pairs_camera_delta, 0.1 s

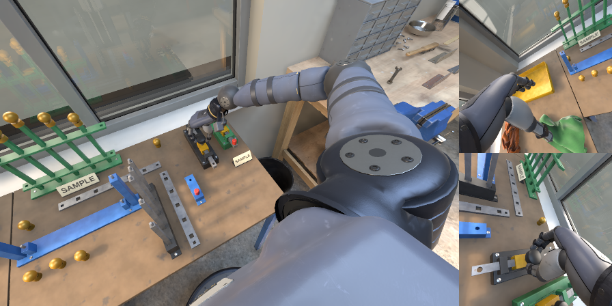R -105 -54 788, 0 58 81, -99 -10 8, 27, tips 15 27 124, 23 69 125, 7 69 125, -10 43 56, -22 42 51. L -576 336 205, 0 58 81, 67 60 -43, 96, tips 15 12 123, 21 -106 124, 4 -106 125, -13 -107 122, -28 -104 102. Base. Head -42 54. Camera 708, 0 -58 -81

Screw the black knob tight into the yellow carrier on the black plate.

R: position x=-1 y=+0 z=+0 rotation rx=+0.0 ry=-0.5 rz=-0.6 grip=+2 thumb thumb_x=+0 thumb_y=-2 thumb_z=+0 index index_x=+0 index_y=+2 index_z=+0 middle middle_x=+0 middle_y=+2 middle_z=+0 ring ring_x=+0 ring_y=-1 ring_z=+0 little little_x=+0 little_y=+0 little_z=+0 | L: position x=+0 y=+0 z=+0 | base forward=+0 left=+0 turn_left=+0.0
